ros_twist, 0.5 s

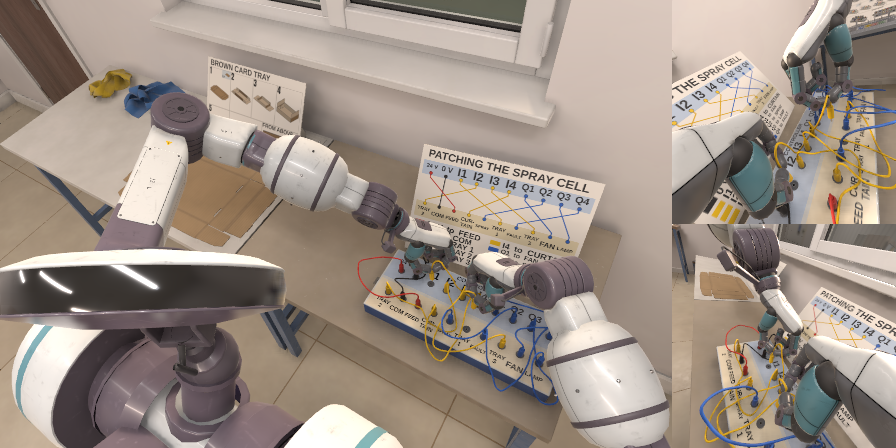R 599 -186 152, -20 16 -97, 71 70 -3, 0, tips 24 46 134, 28 65 136, 9 56 79. L 647 -59 104, -16 -14 -98, -71 71 1, 0, tips 24 -46 134, 28 -66 136, 9 -55 79. Base. Camera 85 -299 1084, 46 42 -78, 54 -83 -14

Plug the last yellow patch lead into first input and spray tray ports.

right_twist: {linear: {x: 0.000, y: -0.001, z: -0.003}, angular: {x: 0.00, y: 0.00, z: 0.00}}
right_gripper: {position: 0.000}
right_thumb: {thumb_x: 0.000, thumb_y: 0.000, thumb_z: 0.000}
right_index: {index_x: 0.000, index_y: 0.000, index_z: 0.000}
right_middle: {middle_x: 0.000, middle_y: 0.000, middle_z: 0.000}
left_twist: {linear: {x: -0.002, y: 0.001, z: -0.006}, angular: {x: 0.00, y: 0.00, z: 0.00}}
left_gripper: {position: 0.000}
left_thumb: {thumb_x: 0.000, thumb_y: 0.000, thumb_z: 0.000}
left_index: {index_x: 0.000, index_y: 0.000, index_z: 0.000}
left_middle: {middle_x: 0.000, middle_y: 0.000, middle_z: 0.000}
cmd_vel: {linear: {x: 0.000, y: 0.000}, angular: {z: 0.000}}
